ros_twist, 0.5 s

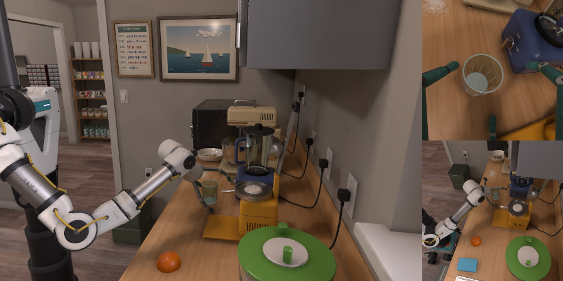R 606 199 61, 44 52 -73, 77 -64 0, 146, tips 0 -79 200, 69 40 200, -69 40 200. Camera 689 -831 571, -9 96 -27, 100 9 0

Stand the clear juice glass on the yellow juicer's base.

twist: {linear: {x: 0.001, y: 0.001, z: -0.001}, angular: {x: 0.00, y: 0.00, z: 0.00}}
gripper: {position: 0.127}
thumb: {thumb_x: 0.000, thumb_y: 0.028, thumb_z: 0.002}
index: {index_x: -0.038, index_y: -0.022, index_z: 0.004}
middle: {middle_x: -0.002, middle_y: 0.002, middle_z: -0.001}
